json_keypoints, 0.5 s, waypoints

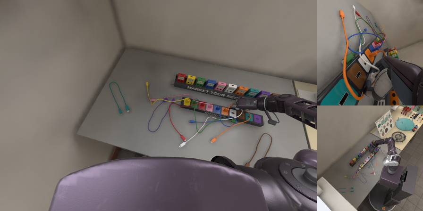R 408 -414 819, 26 -1 -96, 25 97 6, 6, tips 13 25 91, 15 50 93, 5 37 55, -9 36 49, -18 35 44. Base. Head 0 63. Camera 114 -3 1431, 45 0 -89, 0 -100 0
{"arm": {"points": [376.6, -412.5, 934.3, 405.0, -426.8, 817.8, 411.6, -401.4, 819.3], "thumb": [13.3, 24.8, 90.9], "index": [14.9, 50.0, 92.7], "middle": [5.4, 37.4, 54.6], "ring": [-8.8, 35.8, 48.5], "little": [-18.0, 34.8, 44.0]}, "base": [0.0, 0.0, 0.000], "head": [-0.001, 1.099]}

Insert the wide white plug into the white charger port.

{"arm": {"points": [377.2, -412.7, 948.3, 404.1, -424.0, 831.5, 409.3, -404.7, 832.6], "thumb": [15.3, 33.3, 87.4], "index": [16.9, 40.5, 87.7], "middle": [5.4, 37.4, 54.7], "ring": [-8.9, 35.8, 48.2], "little": [-18.0, 33.9, 44.9]}, "base": [-0.1, 0.0, 0.000], "head": [0.002, 1.098]}
